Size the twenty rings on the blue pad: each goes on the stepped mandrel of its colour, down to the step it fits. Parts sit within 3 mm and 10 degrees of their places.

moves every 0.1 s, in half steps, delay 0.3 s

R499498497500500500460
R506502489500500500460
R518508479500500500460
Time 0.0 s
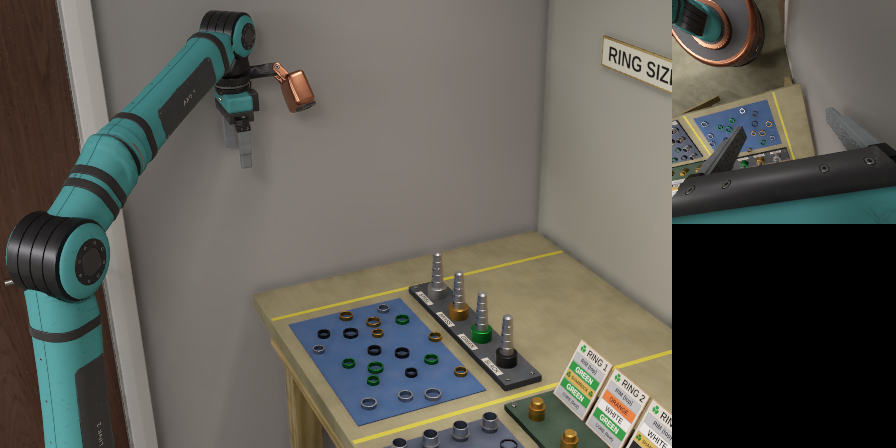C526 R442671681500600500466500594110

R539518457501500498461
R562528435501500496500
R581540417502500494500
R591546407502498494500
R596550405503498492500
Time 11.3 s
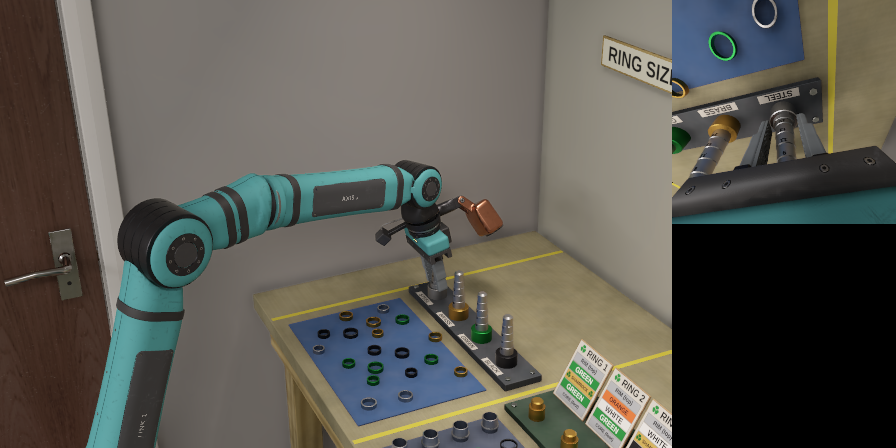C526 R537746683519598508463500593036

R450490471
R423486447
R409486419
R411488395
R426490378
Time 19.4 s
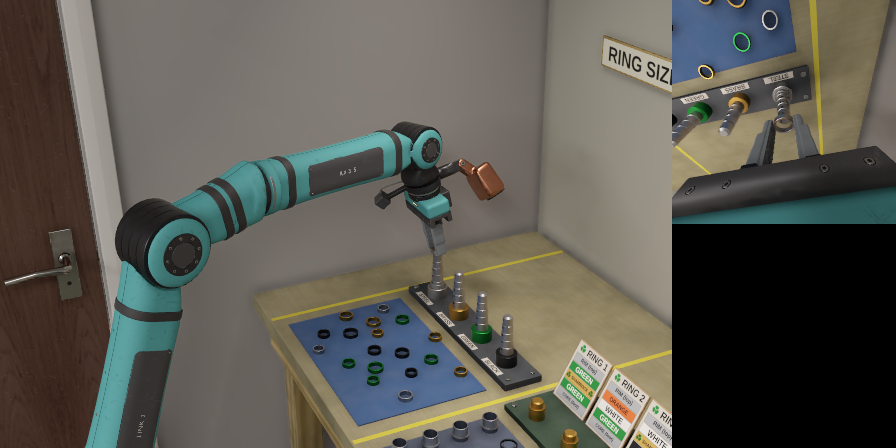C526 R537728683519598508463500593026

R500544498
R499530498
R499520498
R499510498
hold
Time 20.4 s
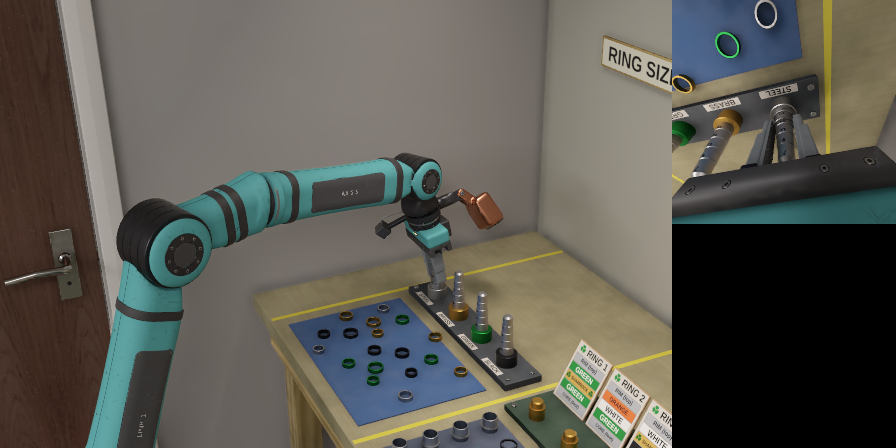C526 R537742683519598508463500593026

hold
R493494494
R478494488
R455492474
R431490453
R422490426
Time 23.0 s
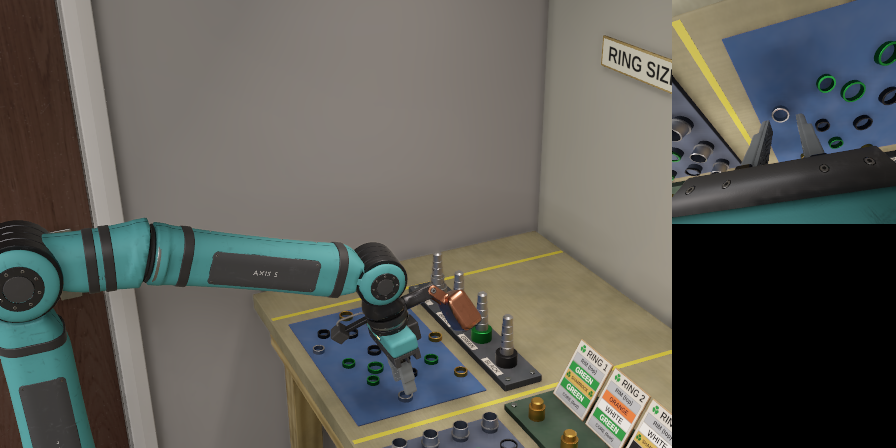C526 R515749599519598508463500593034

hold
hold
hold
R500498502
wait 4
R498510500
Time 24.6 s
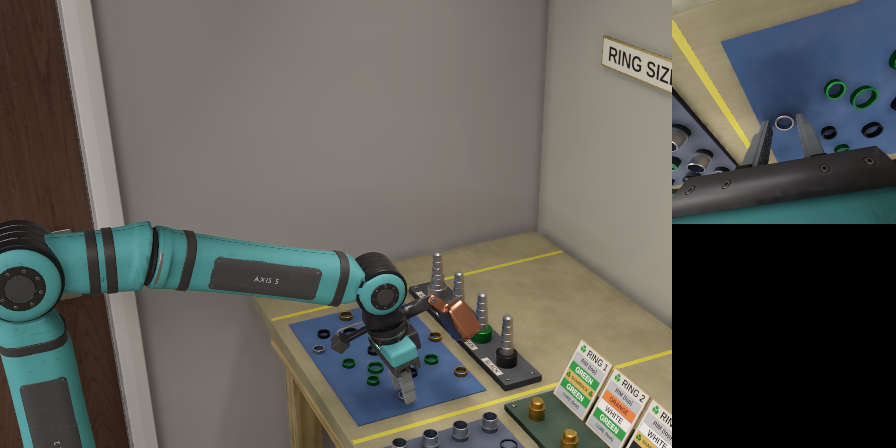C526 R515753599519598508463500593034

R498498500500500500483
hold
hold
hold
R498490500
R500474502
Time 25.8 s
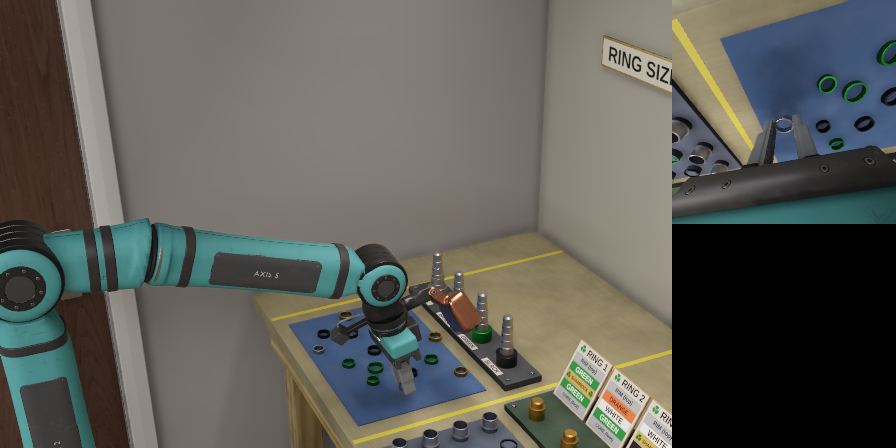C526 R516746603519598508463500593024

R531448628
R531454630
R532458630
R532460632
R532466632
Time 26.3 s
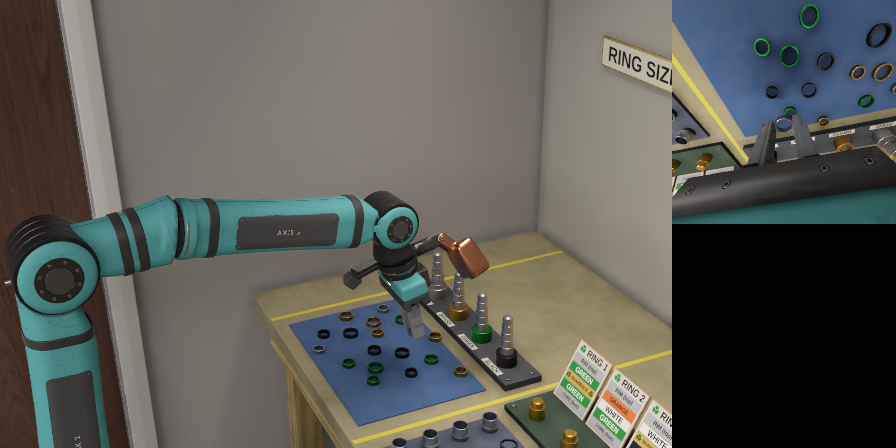C526 R523734627519598507463500593024

R531470634
R531474634
R531478634
R531484628
R528490615
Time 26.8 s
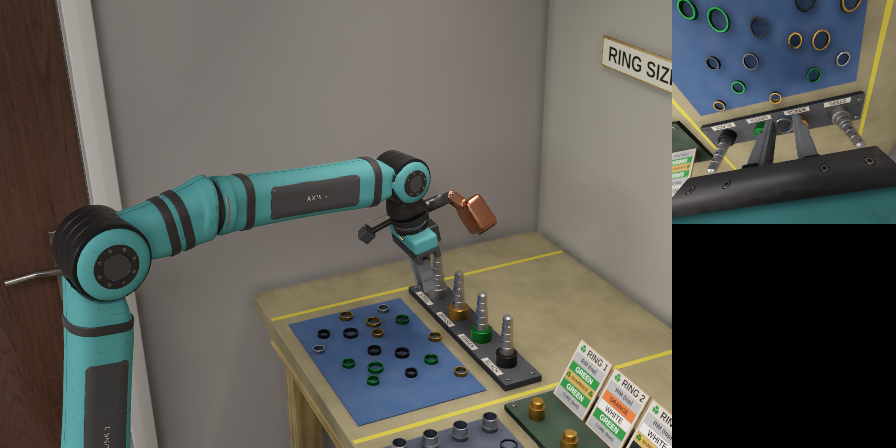C526 R529727655519598507463500593024

R523492593
R516496566
R508496539
hold
hold
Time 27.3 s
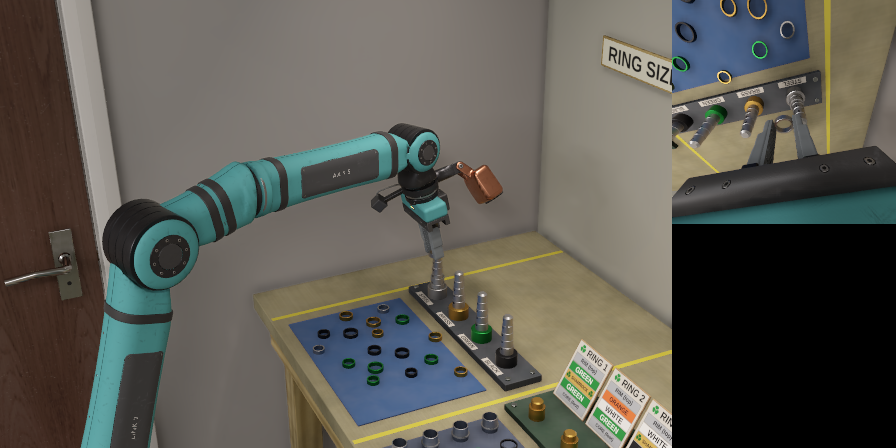C526 R536724679519598507463500593024

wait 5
R499496496
hold
hold
R499508498
R499522498
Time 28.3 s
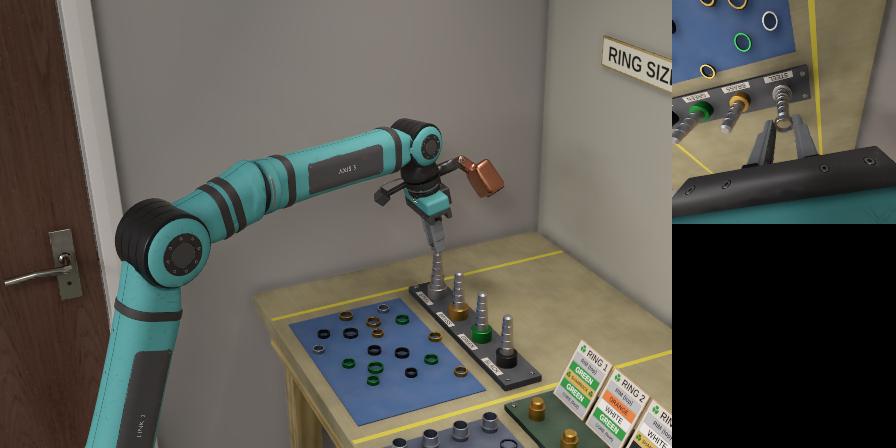C526 R536724683519598508463500593024

R499542498
R499554498
R499556498
R499550498
R499536498
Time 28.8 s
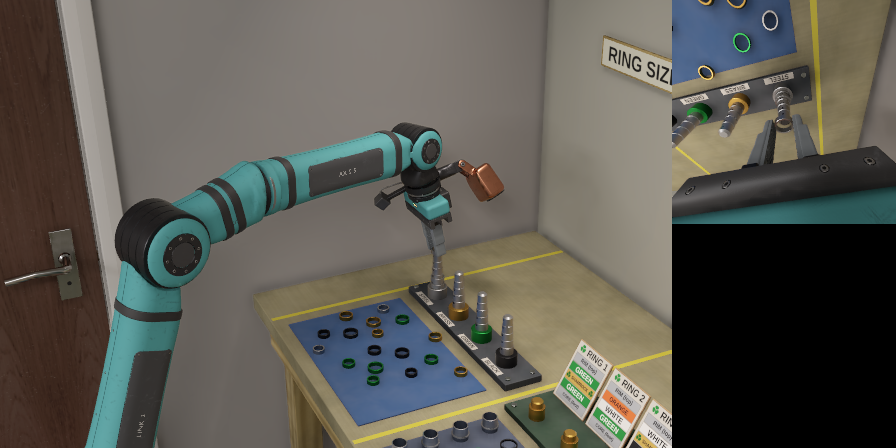C526 R536729683519598508463500593024

R499524498
hold
hold
hold
hold
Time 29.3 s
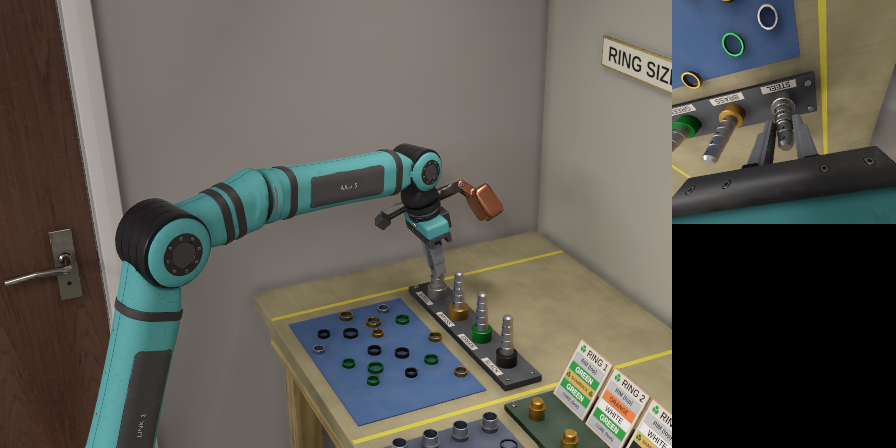C526 R536738683519598508463500593024

R499498496500500500510
R499498496500500500508
hold
hold
R493496496
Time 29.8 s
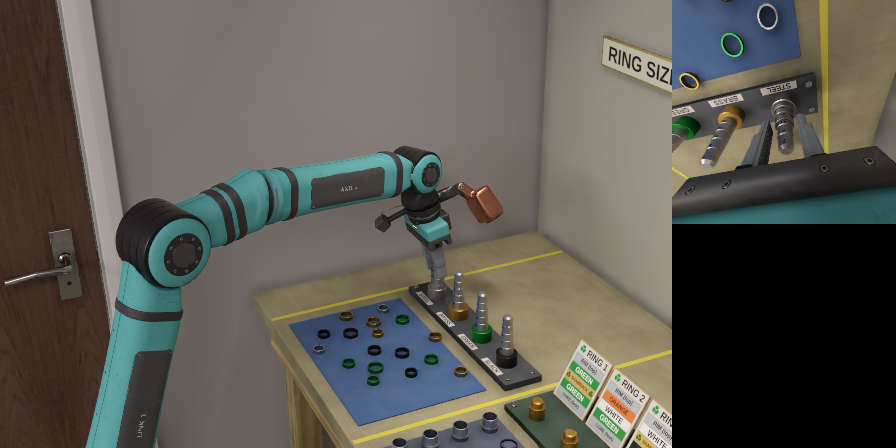C526 R536738683519598508463500593032

R482494491
R457496483500502500500
R430502474501504498500
R409516468500510498500
R397534466500518500500
R401546467500522500500
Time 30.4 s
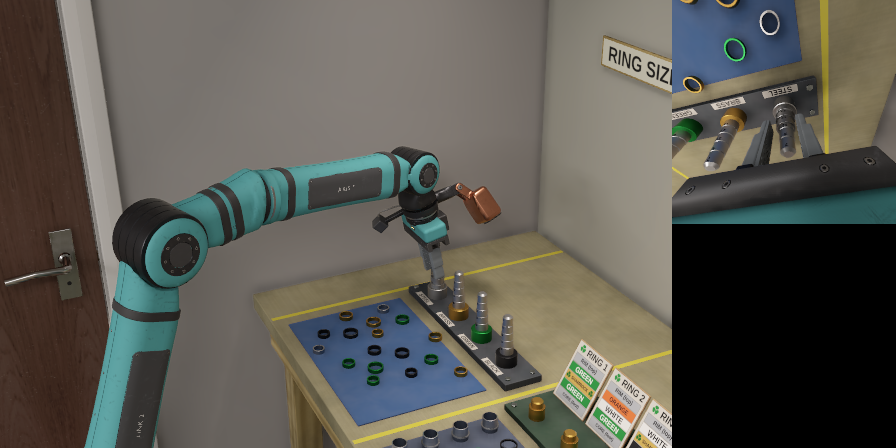C526 R533738681519598507463500593032

R414550472500520502500
R431540478500514500500
R452528483500510500500
R467514490
hold
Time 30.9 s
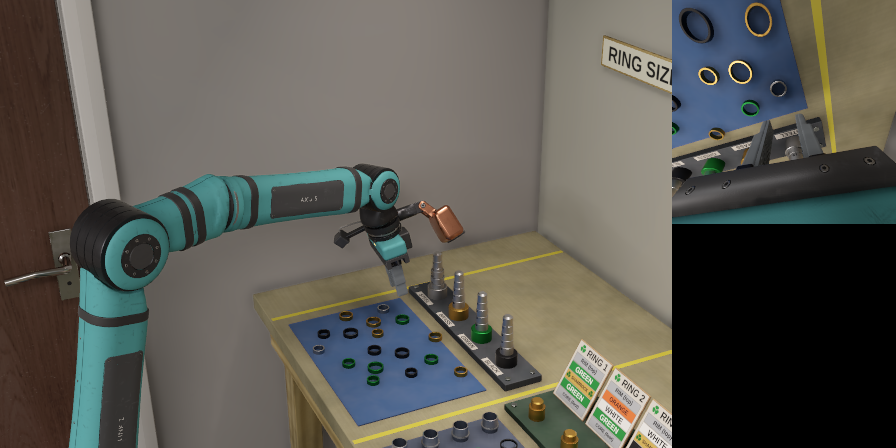C526 R514746675521598505475500597032

hold
hold
hold
R498510498
R498520498
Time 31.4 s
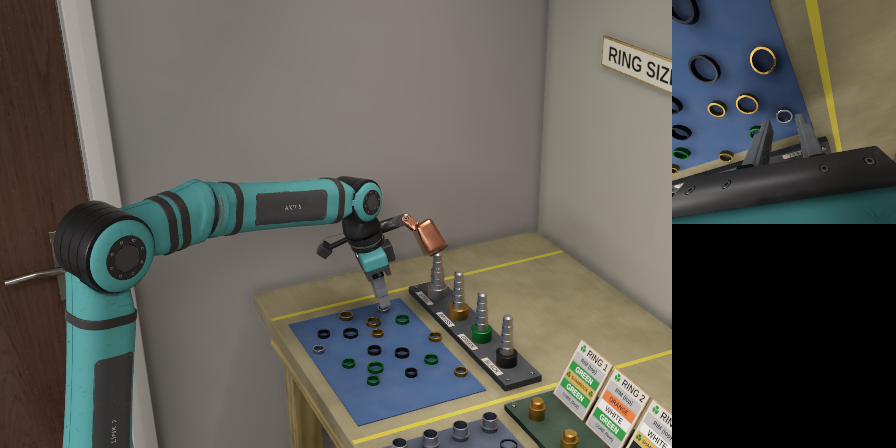C526 R509749674521598504478500598032

R498526498
R500522498
R500512498
hold
R498500498
hold
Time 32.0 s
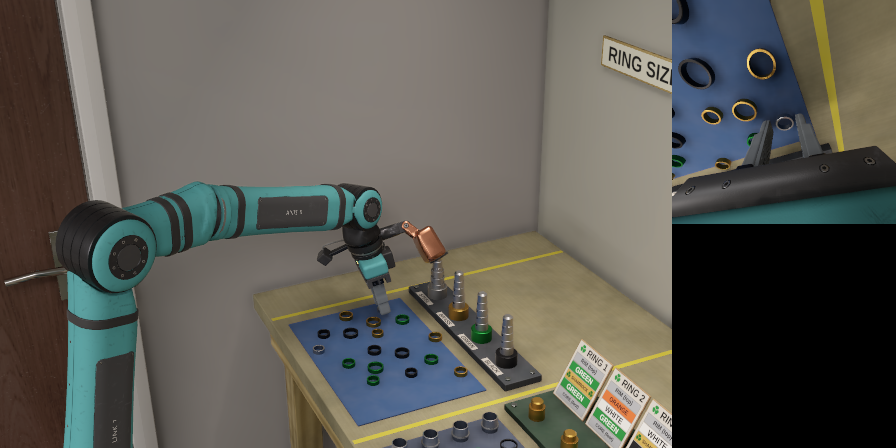C526 R509753674521598504478500598032

hold
hold
R500496498500500500483
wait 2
R498498498
R498490498
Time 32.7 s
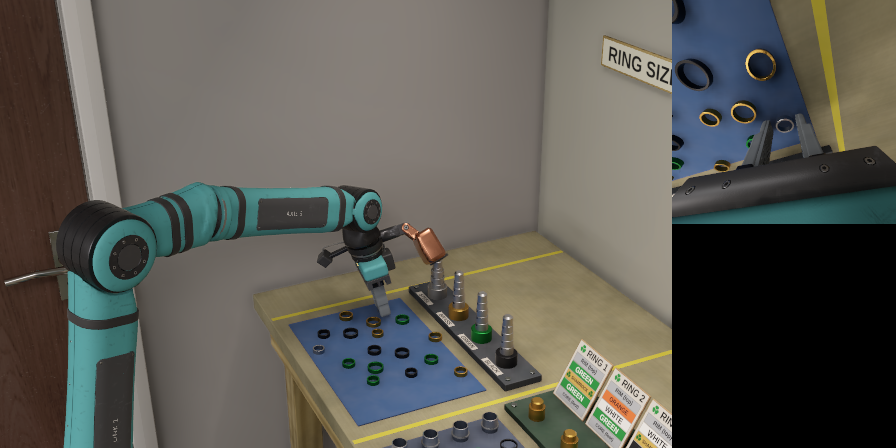C526 R509754674521598504478500598023

R498476498
R508450501502498500490
R522422504502494500500
R541402510500490500500
R559394516500486500500
R576398521500484500500
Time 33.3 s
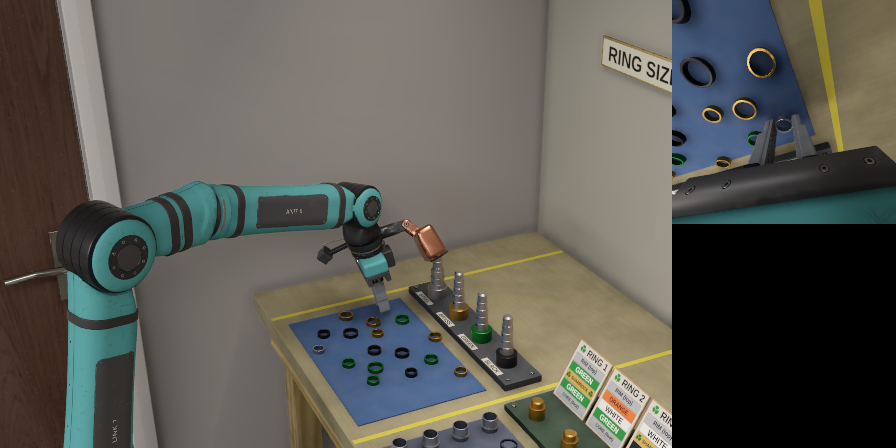C526 R509749674521598505477500597023

R589408527500482500500
R595424526500484500500
R591446526500488500500
R575466521500492500500
R556482516
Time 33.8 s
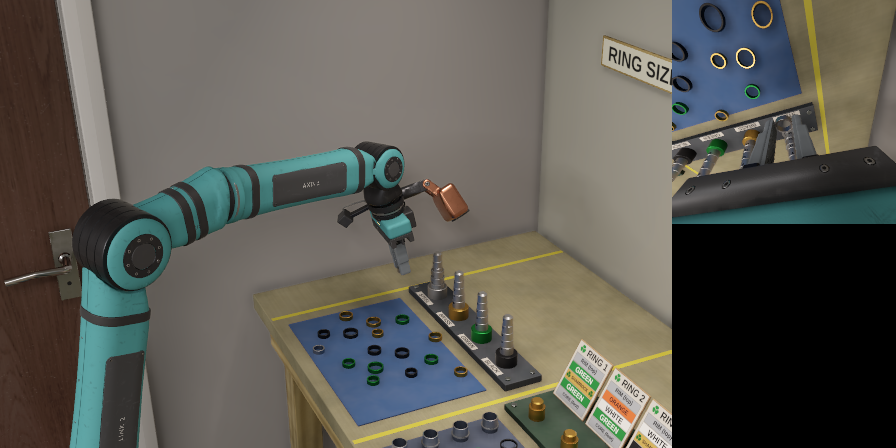C526 R523730678520598507467500595023

R535492509
hold
hold
hold
R499496498
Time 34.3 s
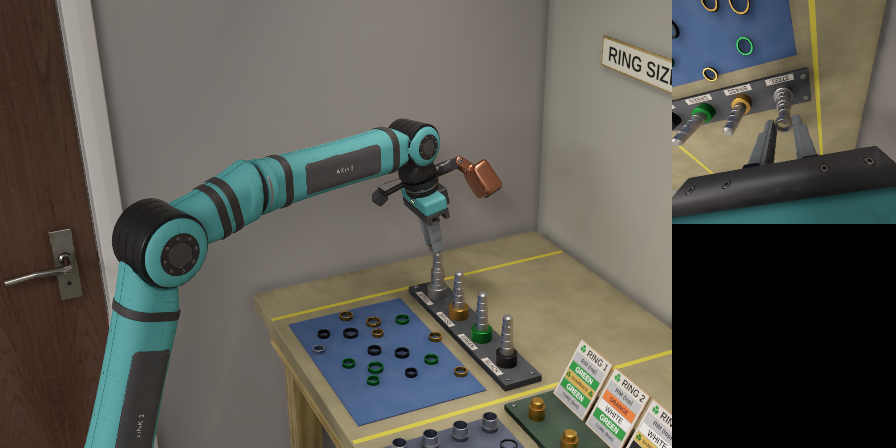C526 R536724682519598507463500593023

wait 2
R498504499
R498514499
R498530499
R499540498
R499542498
R499536498
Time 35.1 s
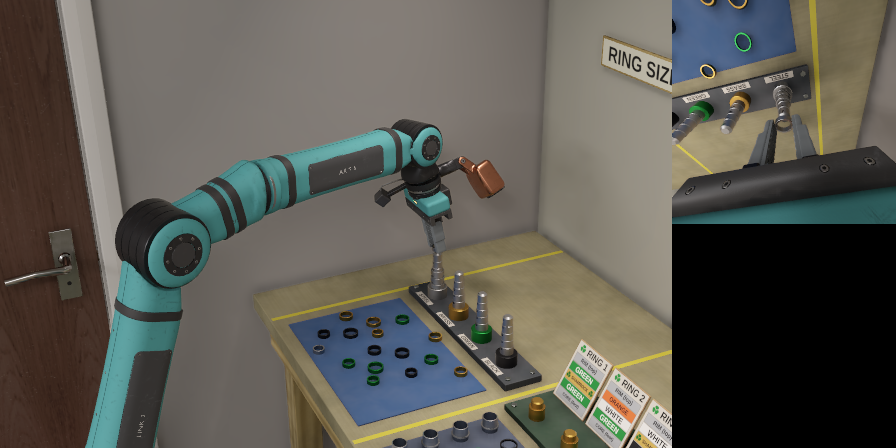C526 R537726683519598507463500593023

R499526498
R501518498
R499508498
hold
hold
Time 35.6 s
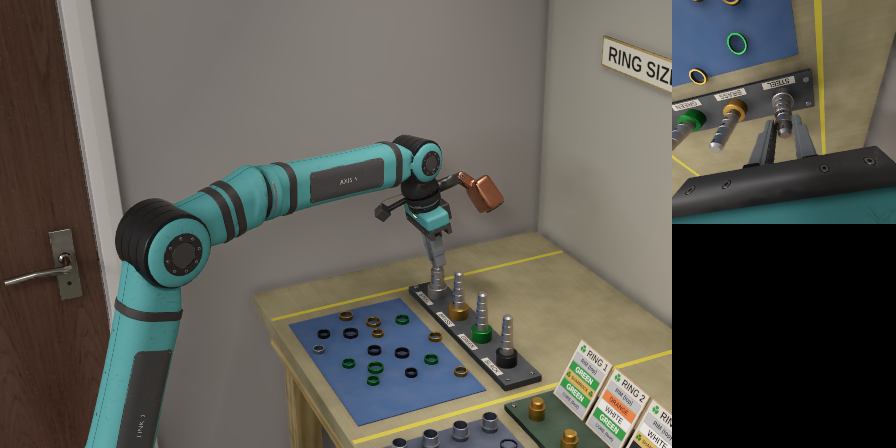C526 R536734683519598508463500593023

hold
R499498496500500500510
R499498496500500500508
hold
R499496498
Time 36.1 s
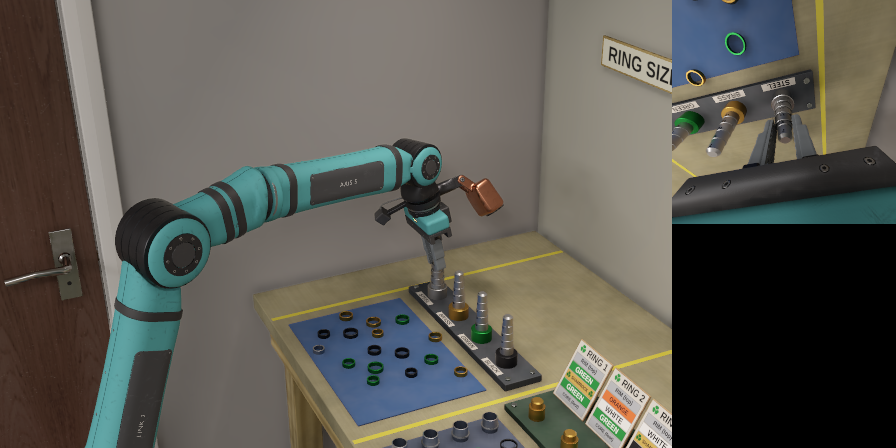C526 R536734683519598508463500593029

R491496496
R476494490
R447492474
R414492455
R392498439
R381508424
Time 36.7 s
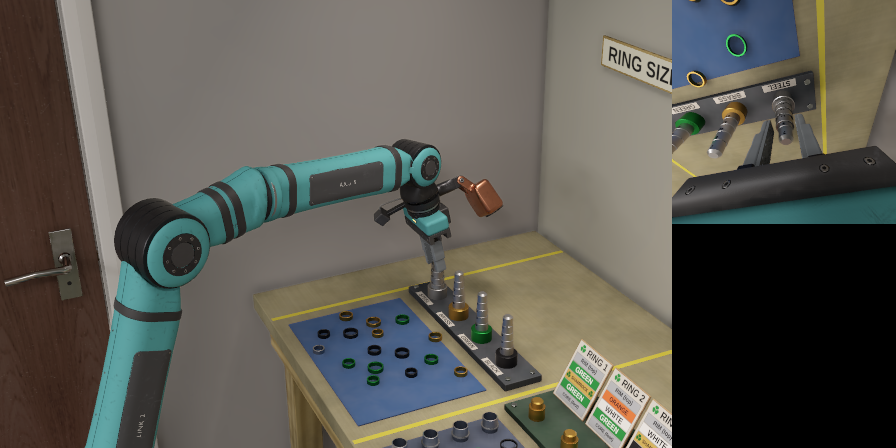C526 R535735682519598507463500593031

R382518414
R385526409
R387530407
R389532408
R390534406
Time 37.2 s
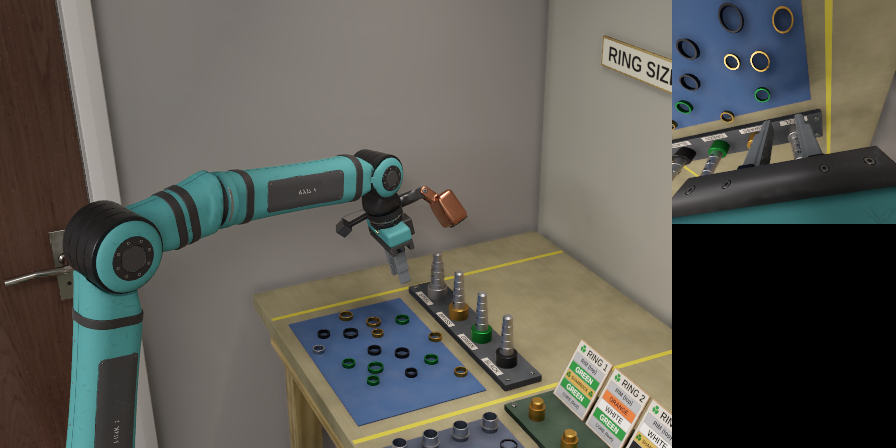C526 R513736669520598508463500593031

R390536406
R395536409
R406534416
R422528433
R442522450
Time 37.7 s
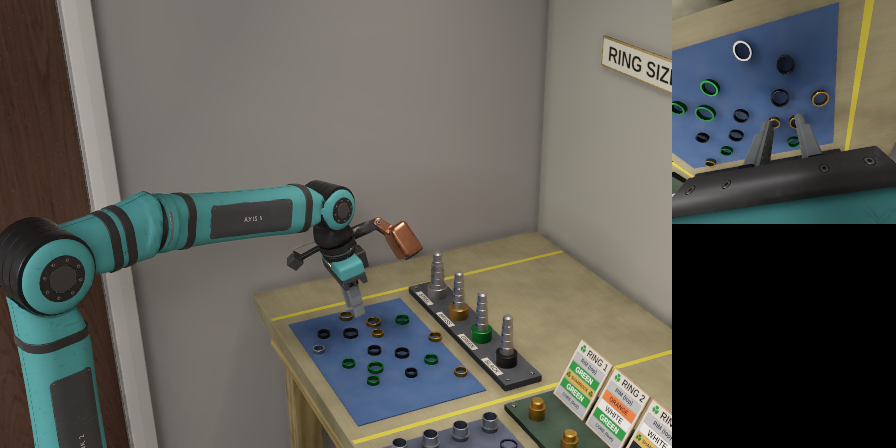C526 R490743650520598508463500593031

R464512470
R483506485
hold
hold
hold
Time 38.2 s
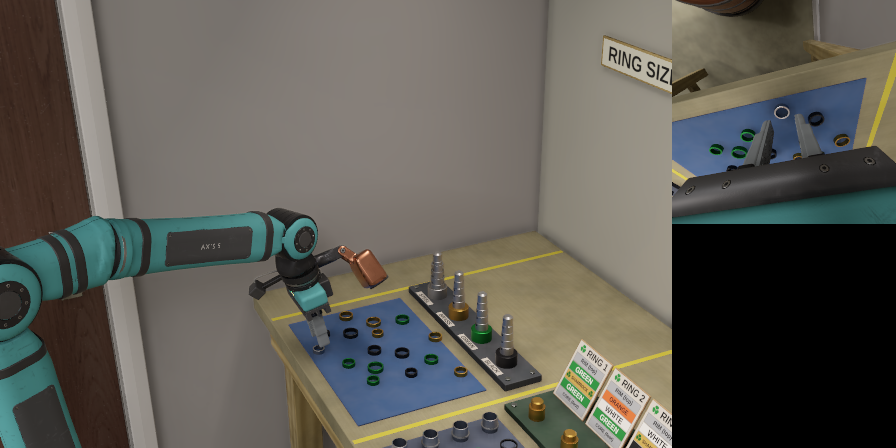C526 R477749638519598508463500593031

hold
hold
R498498500
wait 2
R498510500
R498520500
R498528500
R498522499
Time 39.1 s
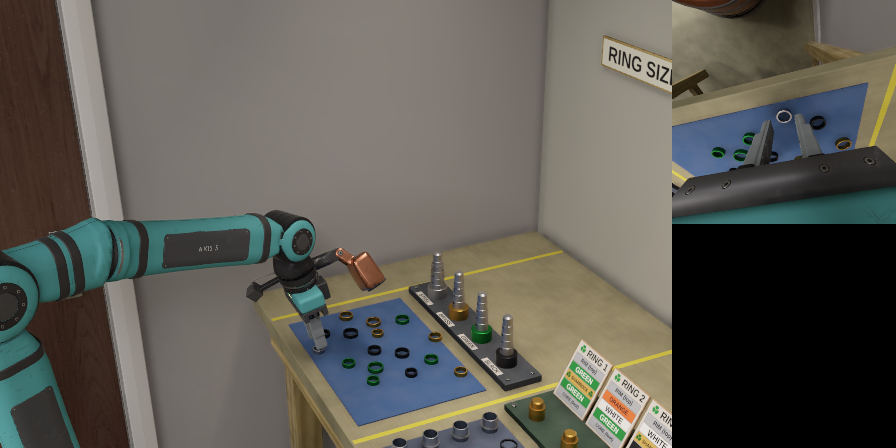C526 R477749638519598508463500593031

R498514499
hold
hold
hold
hold
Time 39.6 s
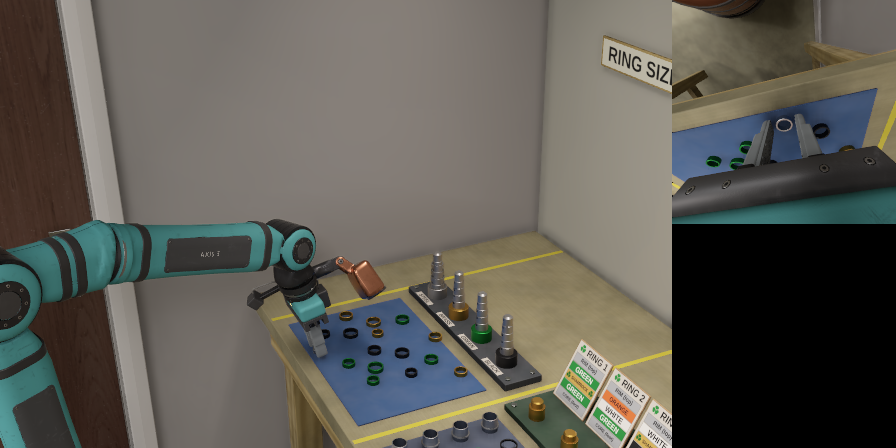C526 R477754638519598508463500593031

R499498498500500500483
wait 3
R500490500
R500474500
R514452510500500500490
R537428526
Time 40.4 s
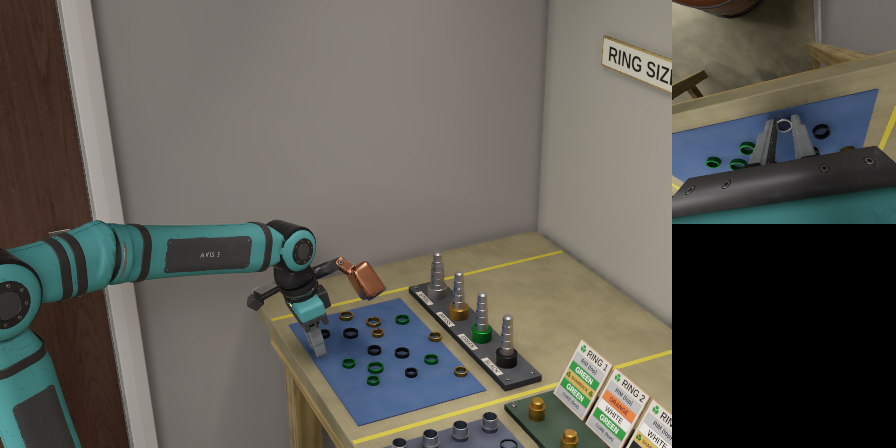C526 R477754638519598508463500593021

R562418547
R583420563
R593428570
R601436574
R604444577
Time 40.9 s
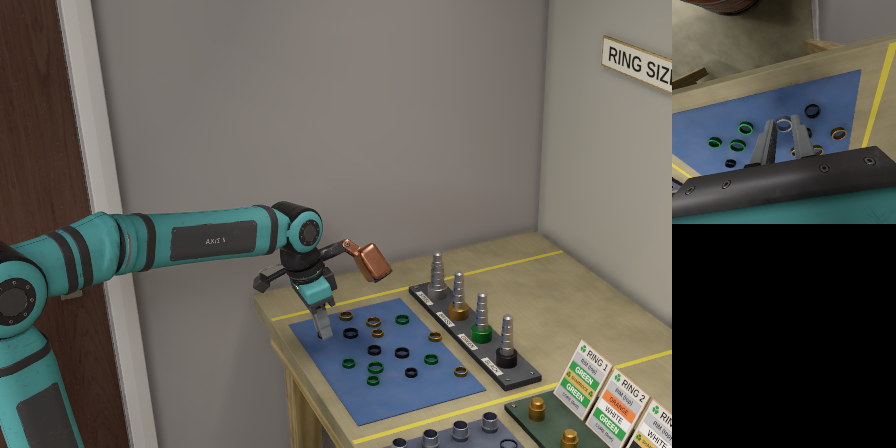C526 R483743643519598507463500593021

R605450579
R607456580
R609460580
R610466578502500499500
R611472581
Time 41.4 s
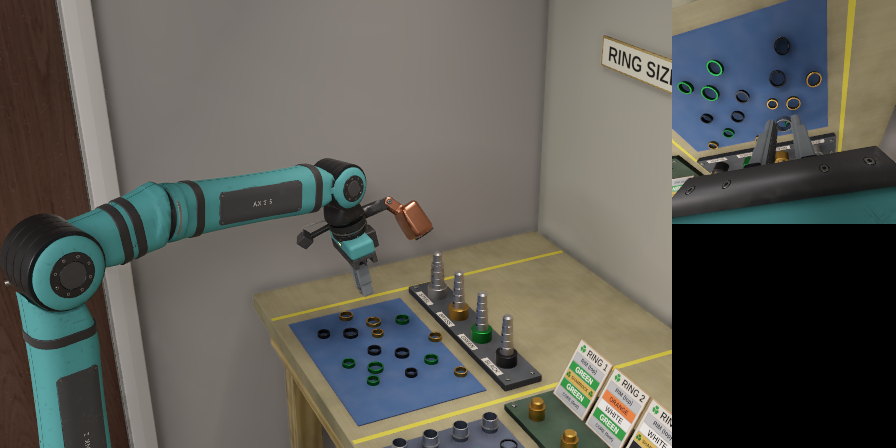C526 R504730659519598507463500593021

R606480577
R597486571
R578492558
R556494539
R533496523
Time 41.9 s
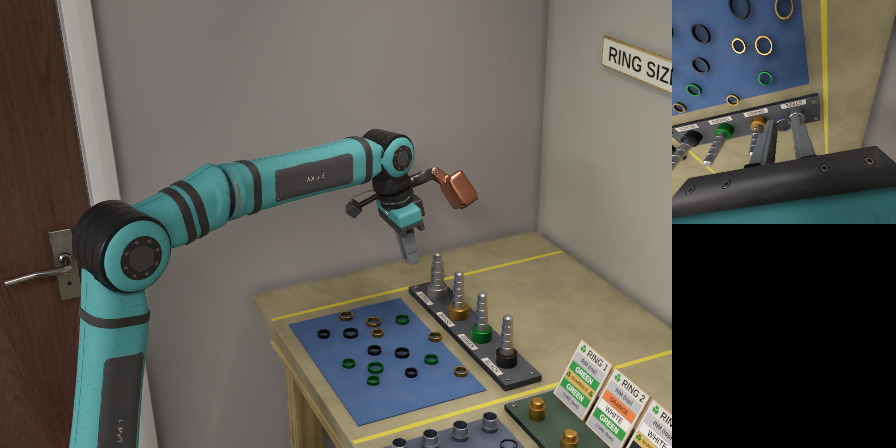C526 R527725676519598508463500593021

hold
hold
hold
hold
R499506498
